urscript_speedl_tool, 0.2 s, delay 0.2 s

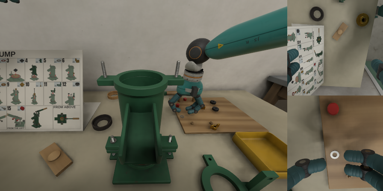R 165 275 338, -1 100 1, 100 1 1, 24, tips 0 -21 130, 12 20 130, -12 20 131. L -257 -71 194, -1 100 1, 2 1 -100, 114, tips 0 67 146, 12 -65 147, -12 -65 147. Base. Head 0 30. Camera 310, 0 50 87, 100 0 0

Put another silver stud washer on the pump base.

speedl(in_tool([-0.005, -0.005, 0.022, 0.00, 0.00, 0.00]), a=5) # right
rq_move(206) # right
set_thumb([0.000, 0.000, 0.000]) # right
set_index([0.000, 0.000, 0.000]) # right
set_middle([0.000, 0.000, 0.000]) # right
speedl(in_tool([0.000, 0.000, 0.000, 0.00, 0.00, 0.00]), a=5) # left
rq_move(24) # left
set_thumb([0.000, 0.000, 0.000]) # left
set_index([0.000, 0.000, 0.000]) # left
set_middle([0.000, 0.000, 0.000]) # left
set_base([0.000, 0.000, 0.00])
set_head([0.00, 0.00])
